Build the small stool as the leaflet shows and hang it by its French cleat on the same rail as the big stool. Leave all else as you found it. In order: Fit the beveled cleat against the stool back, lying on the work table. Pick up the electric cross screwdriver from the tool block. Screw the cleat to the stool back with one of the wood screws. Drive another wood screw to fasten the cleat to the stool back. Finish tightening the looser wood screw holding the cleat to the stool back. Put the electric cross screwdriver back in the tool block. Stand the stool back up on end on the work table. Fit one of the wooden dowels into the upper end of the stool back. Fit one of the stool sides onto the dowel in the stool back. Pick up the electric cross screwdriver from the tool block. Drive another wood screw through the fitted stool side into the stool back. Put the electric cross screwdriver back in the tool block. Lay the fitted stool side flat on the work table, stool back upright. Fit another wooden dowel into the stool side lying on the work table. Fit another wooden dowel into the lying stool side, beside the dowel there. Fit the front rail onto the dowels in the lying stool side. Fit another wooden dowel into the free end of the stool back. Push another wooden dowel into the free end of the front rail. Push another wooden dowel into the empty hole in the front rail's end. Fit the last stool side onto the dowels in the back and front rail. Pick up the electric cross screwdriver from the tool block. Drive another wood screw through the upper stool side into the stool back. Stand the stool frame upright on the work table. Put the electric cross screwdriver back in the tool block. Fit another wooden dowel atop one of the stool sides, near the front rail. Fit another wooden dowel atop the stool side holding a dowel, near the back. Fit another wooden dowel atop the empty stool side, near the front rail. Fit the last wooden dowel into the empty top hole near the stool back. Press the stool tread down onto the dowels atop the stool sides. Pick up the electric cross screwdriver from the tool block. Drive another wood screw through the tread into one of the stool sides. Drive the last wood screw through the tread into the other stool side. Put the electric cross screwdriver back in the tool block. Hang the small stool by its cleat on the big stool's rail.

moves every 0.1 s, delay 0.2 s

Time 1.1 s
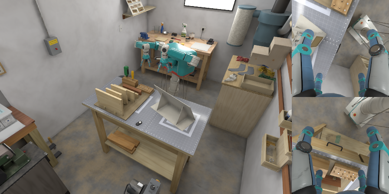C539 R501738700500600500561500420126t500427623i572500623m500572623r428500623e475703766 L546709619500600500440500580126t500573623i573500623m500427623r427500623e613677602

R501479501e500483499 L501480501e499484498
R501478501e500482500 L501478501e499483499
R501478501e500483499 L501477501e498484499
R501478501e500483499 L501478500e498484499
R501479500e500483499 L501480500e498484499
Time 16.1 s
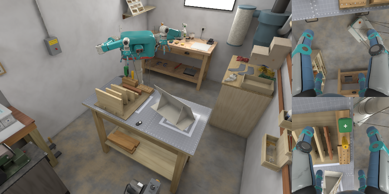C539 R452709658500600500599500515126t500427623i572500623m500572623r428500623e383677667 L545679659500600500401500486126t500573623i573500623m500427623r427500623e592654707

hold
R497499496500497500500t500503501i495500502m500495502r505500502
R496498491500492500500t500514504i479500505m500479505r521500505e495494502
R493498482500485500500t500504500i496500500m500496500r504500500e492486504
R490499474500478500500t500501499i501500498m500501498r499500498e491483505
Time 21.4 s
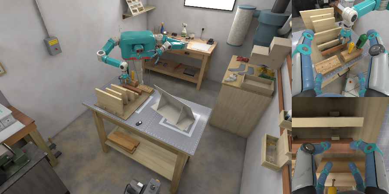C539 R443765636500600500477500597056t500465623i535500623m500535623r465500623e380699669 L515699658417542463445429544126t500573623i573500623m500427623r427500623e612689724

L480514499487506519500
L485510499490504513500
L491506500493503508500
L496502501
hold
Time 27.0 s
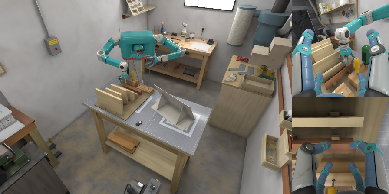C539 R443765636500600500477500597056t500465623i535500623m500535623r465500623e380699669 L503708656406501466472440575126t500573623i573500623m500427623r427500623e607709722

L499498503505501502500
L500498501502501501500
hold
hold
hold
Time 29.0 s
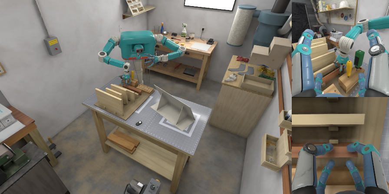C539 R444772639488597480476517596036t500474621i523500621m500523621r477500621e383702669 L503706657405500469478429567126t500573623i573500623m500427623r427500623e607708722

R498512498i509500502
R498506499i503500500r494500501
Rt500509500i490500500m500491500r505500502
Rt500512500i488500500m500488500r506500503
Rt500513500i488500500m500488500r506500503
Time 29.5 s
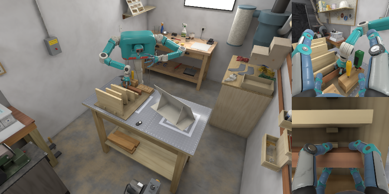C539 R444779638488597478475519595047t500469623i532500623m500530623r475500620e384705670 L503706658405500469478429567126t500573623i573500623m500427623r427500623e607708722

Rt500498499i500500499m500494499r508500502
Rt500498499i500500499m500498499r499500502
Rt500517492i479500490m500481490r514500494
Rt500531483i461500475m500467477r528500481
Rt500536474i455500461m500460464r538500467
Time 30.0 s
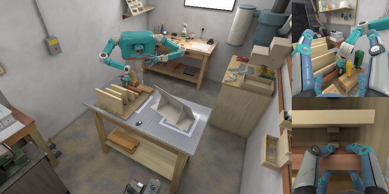C539 R444779638488597478475519595030t500475624i525500624m500519623r482500622e384705670 L503706658405500469478429567126t500573623i573500623m500427623r427500623e607708722

Ri457500462m500459463
Rt500534475i457500463r538500466
hold
Rt500533476
hold
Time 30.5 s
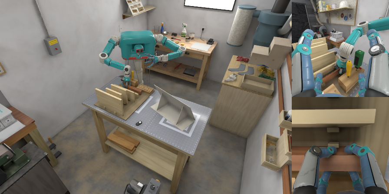C539 R444779638488597478475518595024t500480622i520500622m500518622r482500621e384705670 L503706657405500469478429567126t500573623i573500623m500427623r427500623e607708722

L498498500t500497500i497500500m500503500r503500500
R496498501 L488494497t500496501i493500502m500507502r507500502
R497490503 L477490493t500484504i477500505m500523505r523500505e488498481
R500475506500500501500 L475490493t500496500i496500500m500504500r504500500e486499480
R503459509501501499500 L479491497i501500498m500499498r499500498e488498484
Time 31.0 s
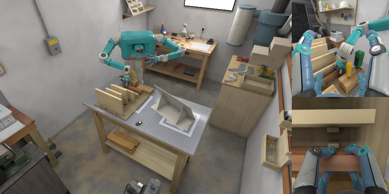C539 R444779638488597479476518595024t500480622i520500622m500517622r482500621e384705670 L501705657405500469478429567126t500570623i570500624m500430624r430500624e606707721

R506449509505503493500r539499464 L488493500t500503498i506500497m500494497r494500497e493499491
R508446505509505486500t500531478i459499466m500461465r537499467 Lt500499499i501500498m500499498r499500498e497501497
R509446500515506480500i459499466r537499467 L499498500t500496499i498500499m500502499r502500499
R510444498518507476500t500532477i458499464m500459462r539499465 L499499499t500494499i497500499m500503499r503500499
R510443499519508475500i458499464r539499464 L498498501i496500500m500504500r504500500
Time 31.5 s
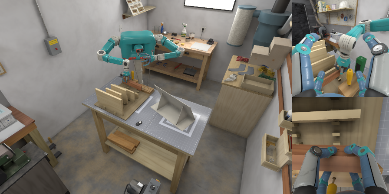C539 R447760641497599487481512597023t500481622i520500622m500517623r482500621e379696669 L493702654405500469478429567114t500564624i563500624m500437624r437500624e601707714

R510444500519509475500i458499464 L498498502t500494500i495500500m500505500r505500500
R510445499519508474500 Lt500498500i495500500m500505500r505500500
R510446499519508474500e492500504 L499498500t500496500i495500500m500505500r505500500
R510447500519508475500e493501504 L498498500t500493500i495500500m500505500r505500500
R510448502520508475500e496506503 Lt500495500i495500500m500505500r505500500
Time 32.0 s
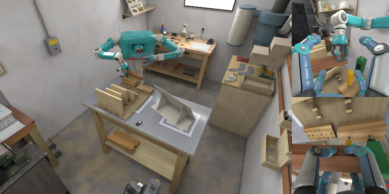C539 R454730640541589519495482598023t500481622i520500622m500517623r483500621e372692672 L492702654405500469478429567100t500556623i557500623m500443623r443500623e601706713

R510456510520508474500e491514507 L499498502t500493500i495500500m500505500r505500500
R509465519519508474500e485522512 L499498501t500493500i495500500m500505500r505500500
R508477531519508475500 L498498501t500494500i495500500m500505500r505500500
R508488541519508475500 L498498501t500494500i495500500m500505500r505500500
R507496545518508477500 L498498502i495500500m500505500r505500500
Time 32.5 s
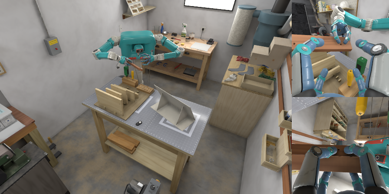C539 R460705644579549536493449586023t500481622i520500622m500517623r483500621e368697675 L492702653405500469478429567084t500547623i550500623m500450623r450500623e601706713

R506499543516507480500i458499464r539499463 L498498502t500496500i495500500m500505500r505500500
R504500533511504486500e489529525 L498498501t500496500i495500500m500505500r505500500
R503500521506502491500e494517516 Lt500495500i495500500m500505500r505500500
R502499510503501495500 L499499500t500495500i495500500m500505500r505500500
L499499500i495500500m500505500r505500500
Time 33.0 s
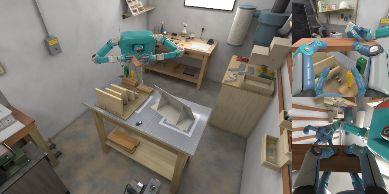C539 R464701665595505532480430569023t500481622i520500622m500518623r483500621e357718690 L490701653405500469478429567069t500540623i543500623m500457623r457500623e600706712

L499498500i495500500m500505500r505500500
R500499501499500500500 L499497501t500494499i492500499m500508499r508500499
Lt500486496i481500495m500519495r519500495
Lt500501500i499500500m500501500r501500500
Rt500531478i458499465m499459461r539499462
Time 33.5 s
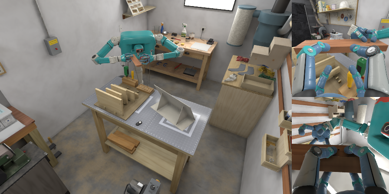C539 R464701667595500531478429567023t500481622i520500622m500518623r483500621e357720692 L490701653405500469478429567056t500534623i535500623m500465623r465500623e600705711

L499499501
Lt500503501i504500501m500496501r496500501
L496499501500499500500
L493499500t500498500i499500500m500501500r501500500
L487499500500498500500t500495499i492500498m500508498r508500498
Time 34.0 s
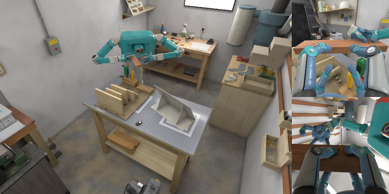C539 R464701667595500531478429567023t500481622i520500622m500518623r483500621e357720692 L490701653405500469478429567055t500534623i534500623m500466623r466500623e600705711

L483499499501497500500t500498500i498500500m500502500r502500500
L481499498t500495499i492500498m500508498r508500498
L482499497500498500500t500500501i502500501m500498501r498500501
Rt500531479i458499465m499459461r539499461 L486499497i502500501m500498501r498500501
L490498498
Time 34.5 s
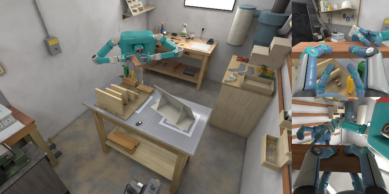C539 R464701667595500531478429567023t500481622i520500622m500518623r483500621e357720692 L483701652406500466476429566047t500531623i529500622m500471622r471500622e596702706

L494498499
L498499500
hold
Lt500496500i497500500m500503500r503500500
Lt500487500i488500500m500512500r512500500
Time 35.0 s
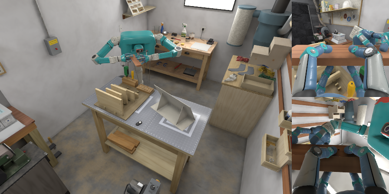C539 R464701667595500531478429567023t500481622i520500622m500518623r483500621e357720692 L478701650406500465475429566049t500531624i531500623m500469623r469500623e592700702

Lt500487500i488500500m500512500r512500500
Lt500488500i487500500m500513500r513500500
Ri459499465m499459461r539499460 Lt500495497i493500497m500507497r507500497
Lt500488493i484500491m500517491r517500491
Lt500480487i474500483m500527482r527500482
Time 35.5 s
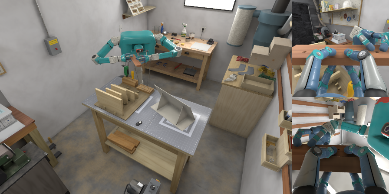C539 R464701667595500531478429567023t500481622i520500622m500518623r483500621e357720692 L478701650406500465475429566027t500520625i520500624m500479624r479500624e592700702

Ri459499466m499459461 Lt500479487i473500482m500528481r528500481
Ri459499466m499459461 Li474500483m500527482r527500482
Ri459499466m499459461r539499459
R499498501i459499466m499459461r539499459
Ri459499466m499459461r539499459
Rt500531480i459499466m499459461r539499459
Rt500526485i464499475m499464471r535499469
Rt500510496i484500493m499484492r516500491
Rt500499500i501500500m500501500r499500500
Rt500498500i502500500m500502500r498500500
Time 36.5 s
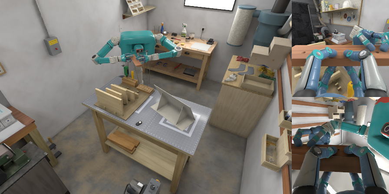C539 R464701667595500531478429567023t500481622i520500622m500518623r483500621e357720692 L478701650407500465475429565024t500518622i519500622m500481622r481500622e592700702

Rt500498499i503500500m500503500r497500500
Rt500497500i504500500m500503500r497500500
Rt500494500i506500500m500508500r493500501
Rt500494500i506500500m500508500
Rt500495500i503500500m500505500r495500501 Lt500483491i476500486m500525485r525500485
Rt500499500 Lt500487493i482500490m500519489r519500489
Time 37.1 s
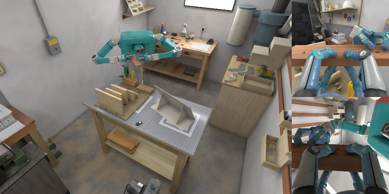C539 R464701667595500531478429567035t500475623i525500623m500523623r477500622e357720692 L478702650407500464475429565024t500518622i518500622m500481622r481500622e592700702

R499499501t500499500i501500500m500502500r497500500
R494499499
R487499497i502500500m500502500r497500500 Li482500491
R478500493499500502500
R472502487497499504500t500498500i502500500m500502500r498500500 L501498502
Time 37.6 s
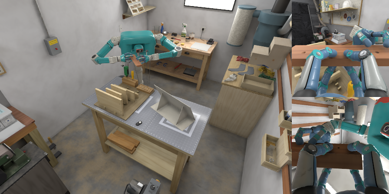C539 R463701666595500531478430567045t500470623i529500623m500529623r471500623e356720692 L478702650406500465475429566024t500518622i519500622m500481622r481500622e592700702

R476507479493496509500 L513493502500501500500
R486513472488494515500t500498500i502500500m500502500r498500500 L528487503
R494516467484493520500 L542481503500502500500
R497518466483492522500t500499500i502500500m500502500r498500500 L549478504499502500500t500484492i479501489m499522488r522501488
R497518466482492523500t500499500 L547478505499502500500t500482490i477501486m499525485r525501485e522510529
